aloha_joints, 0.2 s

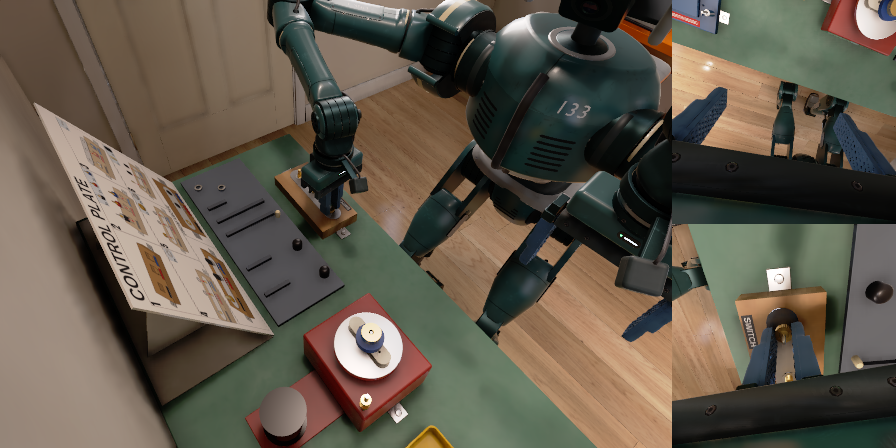R joints 105 52 -107 123 -85 81 158, 375 -193 43, 0 0 -100, 100 2 0, 17. L joints 149 42 -123 97 -48 97 -135, 403 223 295, 0 0 -100, 0 -100 0, 110. Torso joints 255. Base. Camera 762 209 678, -45 -44 -78, -74 67 5
[2.603, 0.730, -2.142, 1.696, -0.844, 1.692, -2.351, 1.00, 1.834, 0.909, -1.871, 2.145, -1.486, 1.409, 2.751, 0.15, 0.255, 0.000, 0.000, 0.000]

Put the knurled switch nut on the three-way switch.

[2.602, 0.729, -2.142, 1.695, -0.844, 1.692, -2.352, 1.00, 1.832, 0.907, -1.872, 2.146, -1.488, 1.407, 2.755, 0.24, 0.255, 0.000, 0.000, 0.000]
